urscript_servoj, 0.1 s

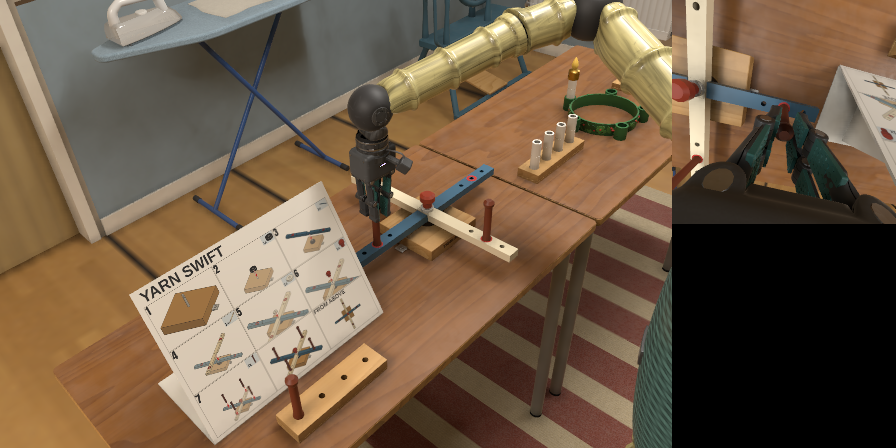R joints 118 44 62 104 -73 -78 75, 741 -199 161, 1 1 -100, 36 93 1, 18. Torso joints 492. Base. Camera 238 751 959, 42 -67 -61, -88 -48 -9
servoj([2.0537, 0.7677, 1.0893, 1.8175, -1.2746, -1.3535, 1.3072])
rq_move(213)
set_torso([0.492])
set_base([0.000, 0.000, 0.0000])

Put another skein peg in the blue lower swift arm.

servoj([2.0543, 0.7684, 1.0896, 1.8167, -1.2735, -1.3543, 1.3058])
rq_move(165)
set_base([0.000, 0.000, 0.0003])
